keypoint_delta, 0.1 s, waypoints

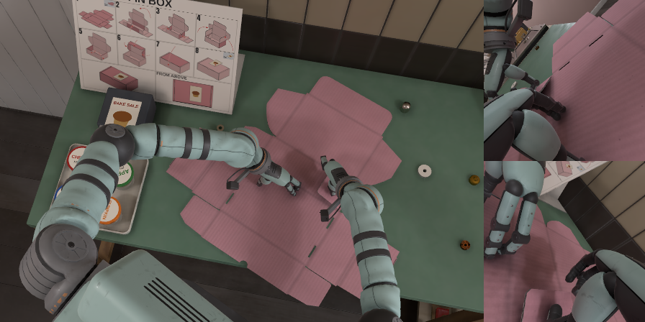R 219 1321 475, -5 98 17, -27 -17 95, 22, tips 14 15 89, 14 64 92, 5 37 63. L 92 1333 454, 2 100 0, -97 2 24, 75, tips 13 5 105, 18 -85 106, 4 -81 105. Base. Camera 1347, 0 93 37, 100 0 0

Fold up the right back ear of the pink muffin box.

R496511504498499503501500495t501500500i499500500m500500500 L497514501495499499504499496t501500500i500501500m500495501 B500500499
